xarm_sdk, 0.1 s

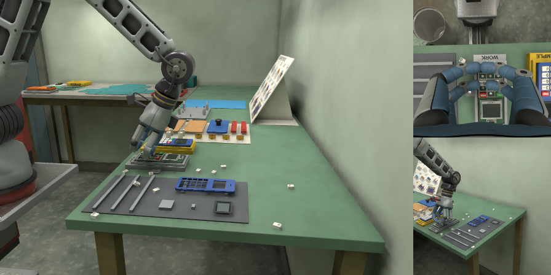R 706 47 860, -43 0 -90, 0 100 0, 0, tips 18 -8 130, 18 5 130, -18 13 131, -18 -12 131. Base. Camera 964 -663 1141, -11 95 -31, 99 12 0
arm.set_servo_cartesian([705.7, 46.9, 860.5, -179.9, -25.8, 179.9])
arm.set_gripper_position(0)
arm.move_thumb(18.4, -8.1, 130.2)
arm.move_index(18.4, 4.9, 130.1)
arm.move_middle(-18.4, 12.8, 130.9)
arm.move_ring(-18.4, -11.7, 131.1)
base.move(0.0, 0.0, 0.0)

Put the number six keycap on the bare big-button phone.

arm.set_servo_cartesian([705.7, 47.0, 856.5, -179.9, -25.8, 179.9])
arm.move_thumb(18.4, -7.0, 129.4)
arm.move_index(18.4, 2.4, 128.5)
arm.move_middle(-18.4, 8.8, 128.9)
arm.move_ring(-18.4, -7.7, 129.1)
